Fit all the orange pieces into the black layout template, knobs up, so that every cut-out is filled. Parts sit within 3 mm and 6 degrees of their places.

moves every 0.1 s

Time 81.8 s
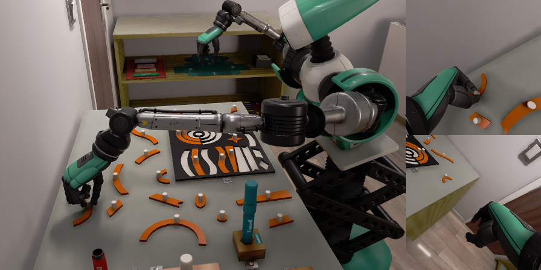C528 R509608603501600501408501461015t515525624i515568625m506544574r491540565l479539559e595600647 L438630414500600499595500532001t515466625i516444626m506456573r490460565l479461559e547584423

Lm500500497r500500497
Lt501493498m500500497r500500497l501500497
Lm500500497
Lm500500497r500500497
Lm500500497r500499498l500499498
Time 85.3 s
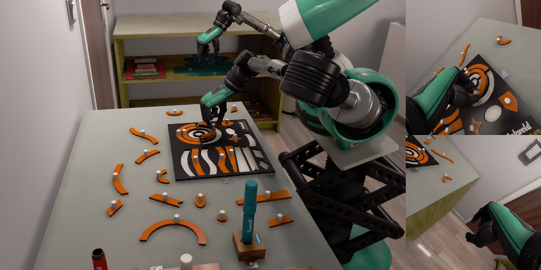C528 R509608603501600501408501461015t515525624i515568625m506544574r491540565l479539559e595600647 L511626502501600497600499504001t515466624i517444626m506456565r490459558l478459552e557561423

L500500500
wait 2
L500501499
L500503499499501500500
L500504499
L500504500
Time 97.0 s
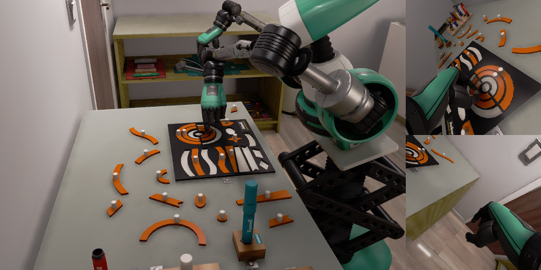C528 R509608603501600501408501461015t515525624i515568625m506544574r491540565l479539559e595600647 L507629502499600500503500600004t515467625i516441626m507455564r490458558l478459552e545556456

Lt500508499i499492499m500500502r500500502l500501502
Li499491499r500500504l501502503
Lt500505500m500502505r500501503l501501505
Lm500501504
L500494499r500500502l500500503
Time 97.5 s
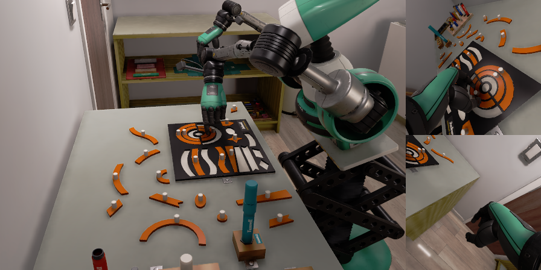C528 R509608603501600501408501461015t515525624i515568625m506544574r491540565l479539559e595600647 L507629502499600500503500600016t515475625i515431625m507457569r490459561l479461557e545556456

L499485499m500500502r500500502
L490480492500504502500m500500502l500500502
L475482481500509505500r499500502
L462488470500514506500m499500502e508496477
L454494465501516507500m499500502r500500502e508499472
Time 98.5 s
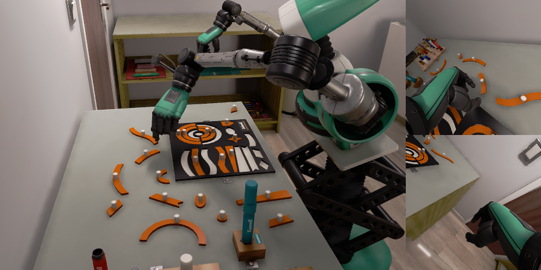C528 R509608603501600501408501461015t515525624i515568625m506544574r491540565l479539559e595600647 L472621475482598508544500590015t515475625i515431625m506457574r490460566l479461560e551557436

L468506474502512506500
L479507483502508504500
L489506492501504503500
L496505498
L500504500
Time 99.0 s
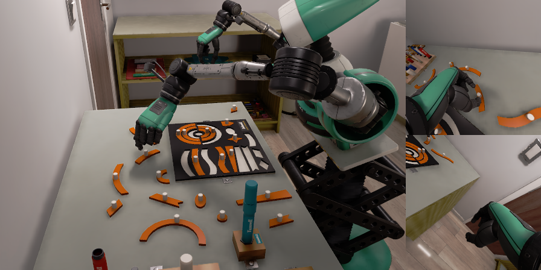C528 R509608603501600501408501461015t515525624i515568625m506544574r491540565l479539559e595600647 L464624469479597512552501585015t515475625i515431625m506457574r490460566l479461560e552561430

L500503500500500500500
hold
hold
hold
L500508500t500494500i500505500
L499515499
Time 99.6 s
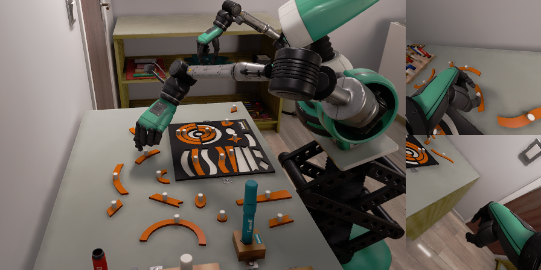C528 R509608603501600501408501461015t515525624i515568625m506544574r491540565l479539559e595600647 L464625469479597512552501585015t515474625i515432625m506457574r490460566l479461560e551562430

L499516499t500494500i500505500
L500511500t500495500i501505500
Lt500495500i501505500
Lt500495500i501506500
Lt500495500i500505500
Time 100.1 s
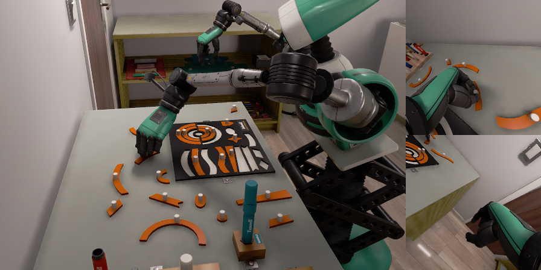C528 R509608603501600501408501461015t515525624i515568625m506544574r491540565l479539559e595600647 L464630469479597512552501585001t515465625i516440626m506457574r490460566l479461560e550564430

L500500500t500499499i500502499
Lt500495498i500505498m500500499r500500499l500500499
Lt500492497i501507497m500500497r500500497l500500497
Ll501500497
Lm500500497r500500497
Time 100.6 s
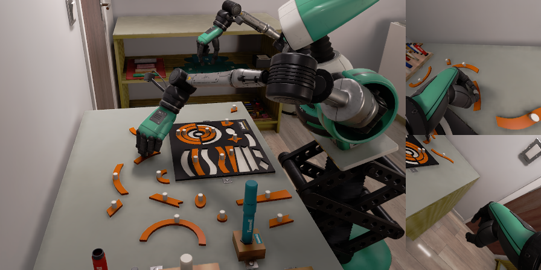C528 R509608603501600501408501461015t515525624i515568625m506544574r491540565l479539559e595600647 L464630469479597512552501585000t515464624i516442625m506457572r490460564l478461558e550564430

Lt502493498m500500497r500500497l501499498
Lm500500497l500500498
Lm500500497r500500497l500500498
Lt501493498m500500497l500500498
hold
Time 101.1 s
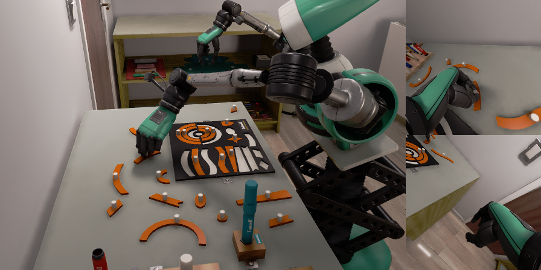C528 R509608603501600501408501461015t515525624i515568625m506544574r491540565l479539559e595600647 L464630469479597512552501585000t515464624i516442625m506456567r490460559l479460554e550564430

L500494500m500500497r500499498l500499498
L501485500e504492501
L505477501500504500500
L513473504500511500500m500499499r499498499
L521479506501517500500
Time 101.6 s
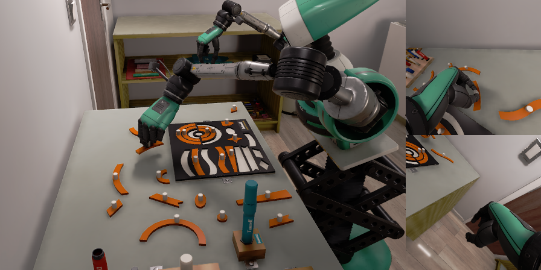C528 R509608603501600501408501461015t515525624i515568625m506544574r491540565l479539559e595600647 L467622470480597514560501580000t515464624i516442625m506456564r490458557l478459552e553560428

L524485506501520500500e519506471
L525492506500521500500
L525496507500521500500
L526496508500522500500
L526498508500522499500
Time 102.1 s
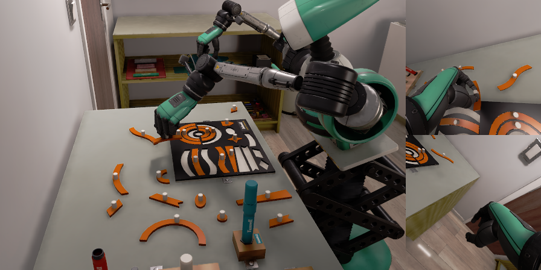C528 R509608603501600501408501461015t515525624i515568625m506544574r491540565l479539559e595600647 L480619474486597520585501553000t515464624i516442625m506455564r490458557l478459552e563563415

L526499507500521499500
L525500507501521500500e520507482
L526500507501521500500
L526499507500522499500
L525499507500521499500
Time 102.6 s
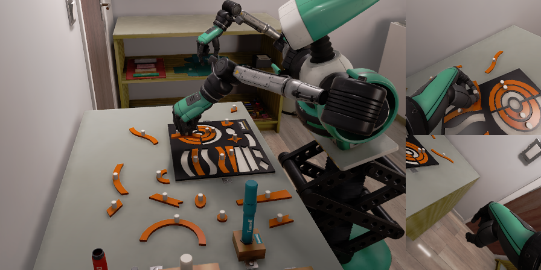C528 R509608603501600501408501461015t515525624i515568625m506544574r491540565l479539559e595600647 L491619477494597523597501522000t515464624i516442625m506455564r490458557l478459552e573567405

L525500507500521499500
L525500507501521500500
L526500507501522500500
L526500507500522500500e514510491
L525499508500521499500e512506493
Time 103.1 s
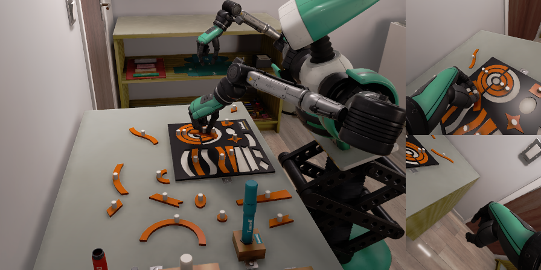C528 R509608602501600501408501461015t515525624i515568625m506544574r491540565l479539559e595600647 L506619481504597523598500482000t515464624i516442625m506455564r490458557l478459552e581574399

L525499508500521499500
L525500507500521500500
L525500507500522500500
L525499507500522500500
L525499508500521499500
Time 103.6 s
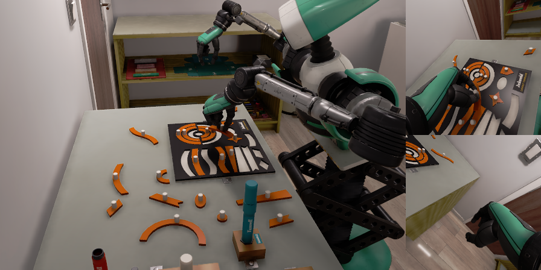C528 R509608603501600501408501461015t515525624i515568625m506544574r491540565l479539559e595600647 L519619485512597519585500447000t515464624i516442625m506455564r490458557l478459552e586578396

L525500508500521500500
L525500508500521500500
L525500507500522500500
L525501508500522499500e499500500
L525502508500522499500e497500501
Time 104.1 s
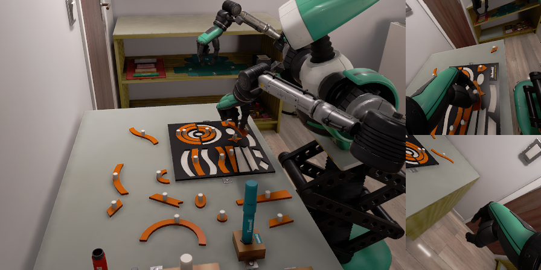C528 R509608603501600501408501461015t515525624i515568625m506544574r491540565l479539559e595600647 L531619489519597513560499420000t515464624i516442625m506455564r490458557l478459552e586580395

L524504508500520500500e497500501
L522507507500518500500
L517511505500514500500
L511515503500509499500
L504515501
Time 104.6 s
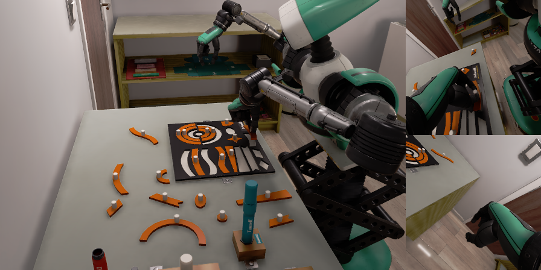C528 R509608603501600501408501461015t515525624i515568625m506544574r491540565l479539559e595600647 L540624492522597508539499408000t515464624i516442625m506455564r490458557l478459552e585581396

L501511500
L500506500500500500500
hold
hold
L500500500
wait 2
L500501500
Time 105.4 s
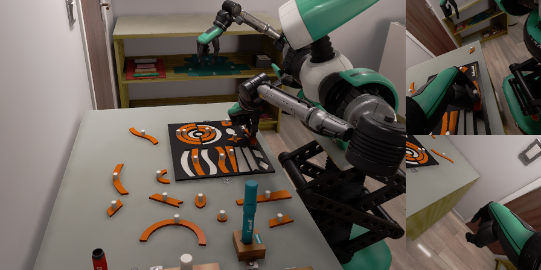C528 R509608603501600501408501461015t515525624i515568625m506544574r491540565l479539559e595600647 L540627492522597508538499408000t515464624i516442625m506455564r490458557l478459552e584582396

L499503500501501500500
L499504500501502501500
L499504499
L500504500
L500504500
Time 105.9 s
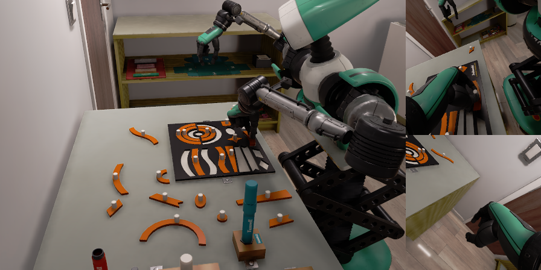C528 R509608603501600501408501461015t515525624i515568625m506544574r491540565l479539559e595600647 L539629492521597508537500407000t515464624i516442625m506455564r490458557l478459552e584583395

L501504500
hold
L500501500
L500500500t502493498
hold
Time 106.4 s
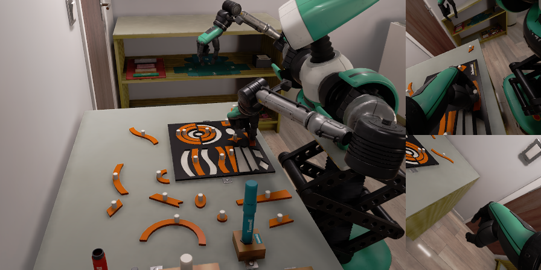C528 R509608603501600501408501461015t515525624i515568625m506544574r491540565l479539559e595600647 L539630492521597508537500407000t515464624i516442625m506455564r490458557l478459552e584584395

hold
L500499500t501495499i500504499
L500498500t500499500i500501500
L500497500t500501500i500499500
Lt500502500i500499500
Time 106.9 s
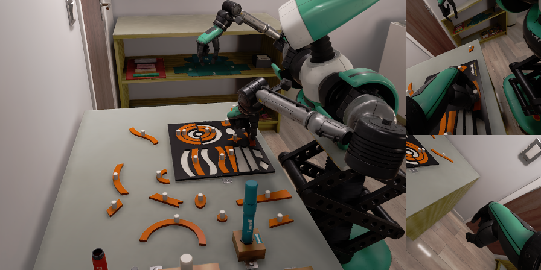C528 R509608603501600501408501461015t515525624i515568625m506544574r491540565l479539559e595600647 L540630492521597508537500407002t515465625i516441625m506455564r490458557l478459552e584584395

Lt500502500i500498500
Lt500502500i500497500
Lt500507500i499493500m500500502r500500502l500500502
Lt500508500i499493500m500502504
Lm500501503r500502506l501503503
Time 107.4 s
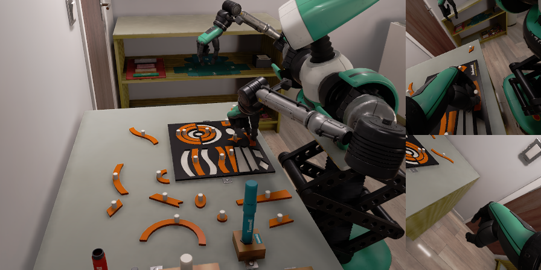C528 R509608603501600501408501461015t515525624i515568625m506544574r491540565l479539559e595600647 L539629492521597508537500407011t515471625i515434625m506456566r490458559l478459554e584584395

Lm500502505l501502503
Li500499500r500501505l501501503
L500492500m500501504r500500502
L498483499r500500502l500500502
L484480491500498501500m500499502l500500502e500493502
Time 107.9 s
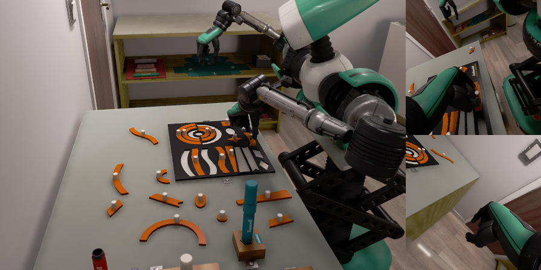C528 R509608603501600501408501461015t515525624i515568625m506544574r491540565l479539559e595600647 L539626491521597508537500407015t515474625i515432625m507458572r490460565l479461558e584583395

L467483482499495502500e497493503
L454489474498493503500r500500501e495495503
L448495472498492503500m500499501e492497503
L447499471498492504500m500499501
L446499471498492504500
